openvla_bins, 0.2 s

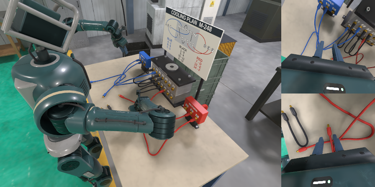R -29 116 982, -21 34 92, 92 -26 30, 31. L -114 -301 1112, 27 49 83, 71 48 -51, 28. Base. Camera 808, 1 -75 -67

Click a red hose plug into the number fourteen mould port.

127 129 134 128 129 129 73 128 128 128 128 128 128 66 128 128 128
